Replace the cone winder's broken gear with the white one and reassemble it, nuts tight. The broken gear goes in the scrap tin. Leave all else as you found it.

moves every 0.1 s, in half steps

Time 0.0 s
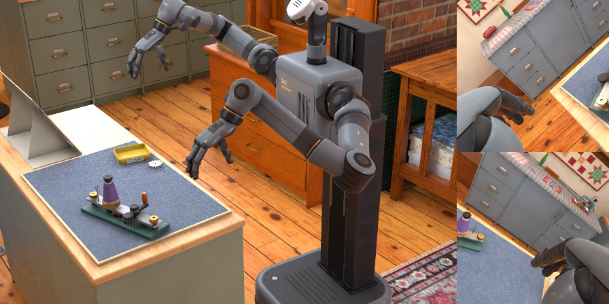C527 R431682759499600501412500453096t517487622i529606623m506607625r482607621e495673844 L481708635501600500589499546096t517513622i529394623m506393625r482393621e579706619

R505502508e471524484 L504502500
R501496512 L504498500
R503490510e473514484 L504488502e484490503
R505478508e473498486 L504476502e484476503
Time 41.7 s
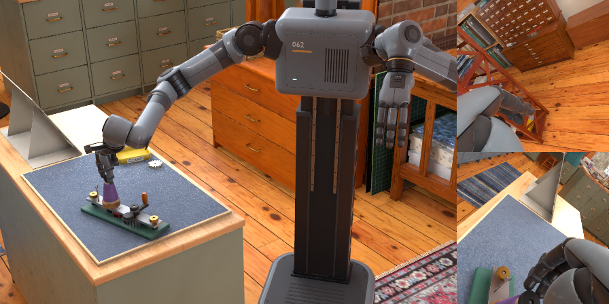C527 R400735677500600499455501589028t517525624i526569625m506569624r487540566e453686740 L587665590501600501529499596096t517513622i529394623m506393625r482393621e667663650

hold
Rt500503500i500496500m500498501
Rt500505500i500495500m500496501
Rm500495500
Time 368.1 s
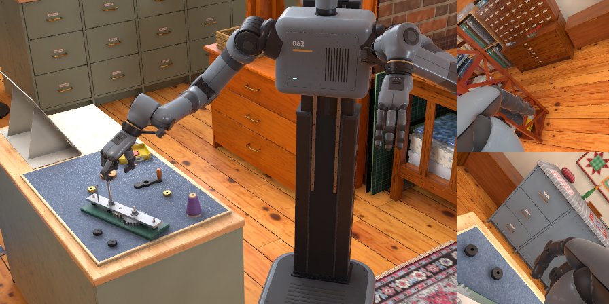C527 R409732671486599507426494433030t517515608i527578609m506544575r487540567e475703766 L587666592501600501529499596096t517513622i529394623m506393625r482393621e667664651

R500484502
R502496502
hold
hold
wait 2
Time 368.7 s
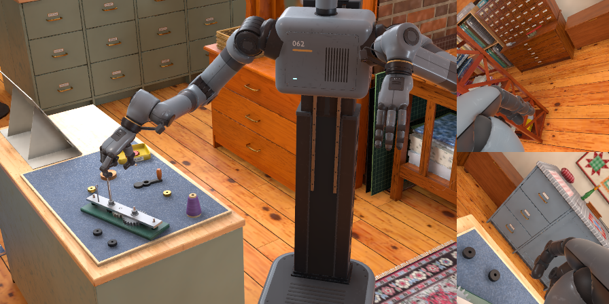C527 R409729671487599507426495433030t517515608i527578609m506544575r487540567e474703766 L587666592501600501529499596096t517513622i529394623m506393625r482393621e667664651

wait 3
Rt501500501i500501502m500500501
Rt500496507i500507509m500501511
R502502502t500487513i501517515m500510531
Rt500477513i502522513m500539546
R502502504t500477507i501517506m500560537
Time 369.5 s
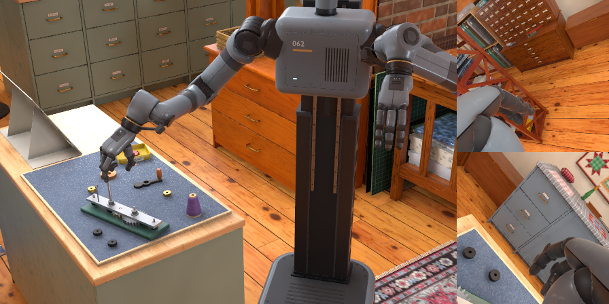C527 R409729671487599507426495433055t517503620i528596624m506553606r487540567e474703766 L587666592501600501529499596096t517513622i529394623m506393625r482393621e667664651

R502502504m500548519
Ri500504498m500528502
Rm500512500
Rm500507500
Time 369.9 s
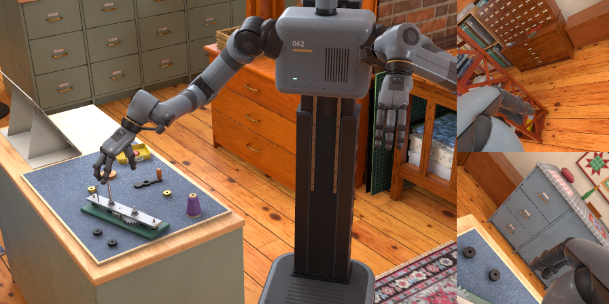C527 R409729671487599507426495433096t517488622i529602625m506603624r487540567e475703766 L587666592501600501529499596096t517513622i529394623m506393625r482393621e667664651

hold
R497500508500498498500t500511502i500497500m500492500
R486498523500492498500t500517502i499491500m500488500
R477498540498486498500t500517502i499490500m500489500
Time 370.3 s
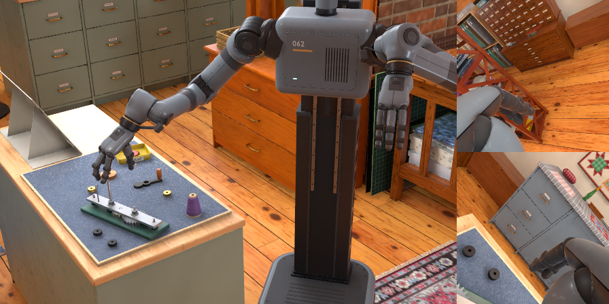C527 R408729672487599507427495431092t517492623i528599626m506603625r487540567e474702768 L587667591501600501529499596096t517513622i529394623m506393625r482393621e667664651

R468498553498482496500t500512500m500489500
R462496557498480494500t500511500i499494499m500488500
R461496559498480494500t500513500i499491500m500488500
R462496557498480494500t500512500i499490500m500488500
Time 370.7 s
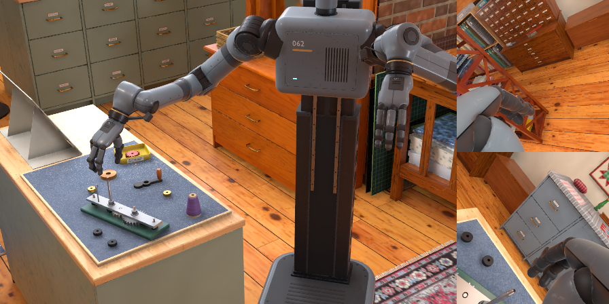C527 R399728684490599503439496421058t517512624i527587625m506586625r487540567e474697776 L587666592501600501529499596096t517513622i529394623m506393625r482393621e667664651

R462500557498480494500t500504500i499490500m500488500
R462504557498480496500t500501500i499490500m500495500
R462512557498480496500t500501500i500495500m500495500
R464520555498480494500t500502500i500496500
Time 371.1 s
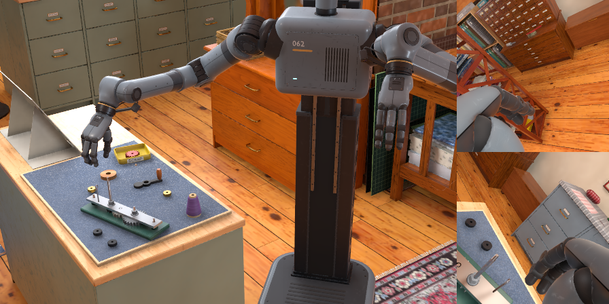C527 R391728696493600500452497412042t517517624i526575625m506576625r487540567e472691780 L587666592501600501529499596096t517513622i529394623m506393625r482393621e667664651

R468530551500482494500t500503499i500497499m500497499
R470540549500482496500t501514497i499492498m500492498r500500498
R473546542500484496500t500501500i500500499m500500499r500500499
R475550540500486496500i500502500m500502500r500500501
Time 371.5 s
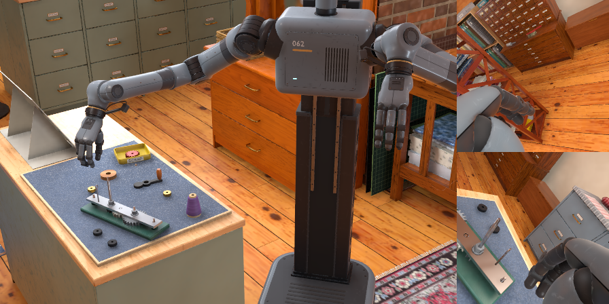C527 R383736706496600499464498407028t517526622i526570624m506570623r487540566e469689779 L587666592501600501529499596096t517513622i529394623m506393625r482393621e667664651

R475550538500486498500m500504501r500500501
R477552536500486498500
R482552531500490498500
R490554523500492498500
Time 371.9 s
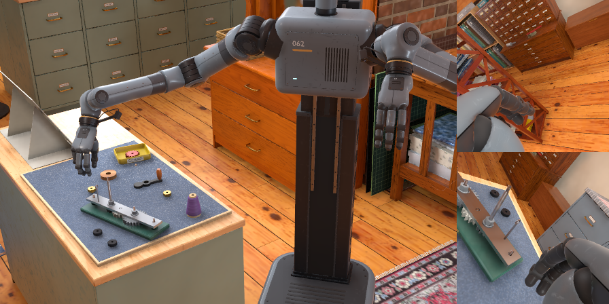C527 R378747713498600498473498404037t517520624i526574624m506574624r487540567e466690774 L587666592501600501529499596096t517513622i529394623m506393625r482393621e667664651

R495552512
R498548506502498500500
R502542504
R502530504
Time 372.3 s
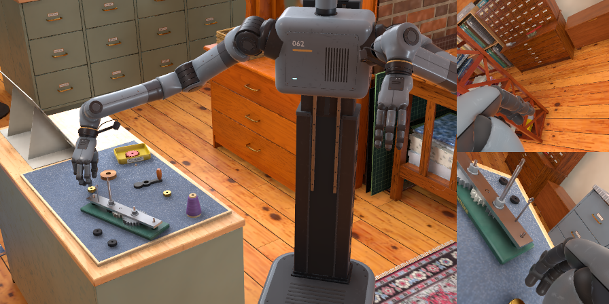C527 R376757715499600499475499403037t517520624i526574624m506574624r487540567e464692768 L587666592501600501529499596096t517513622i529394623m506393625r482393621e667664651

hold
hold
hold
hold
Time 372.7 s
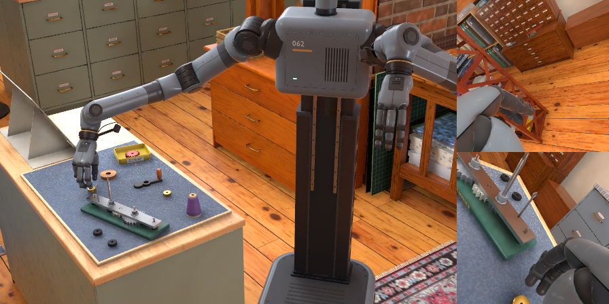C527 R376760715499600499475499403037t517520624i526574624m506574624r487540567e464692767 L587666592501600501529499596096t517513622i529394623m506393625r482393621e667664651

hold
hold
hold
R504500500
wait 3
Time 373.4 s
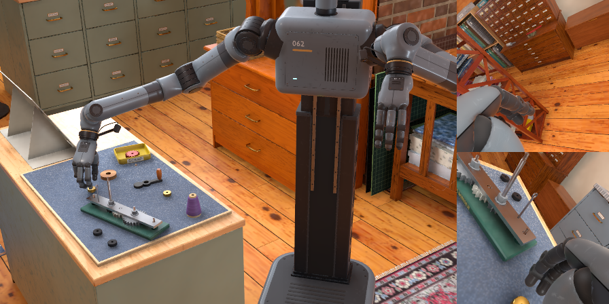C527 R376760715499600499475499403037t517520624i526574624m506574624r487540567e464692767 L587666592501600501529499596096t517513622i529394623m506393625r482393621e667664651

R502512502
R502524502498500500500
R504526500
R504520500
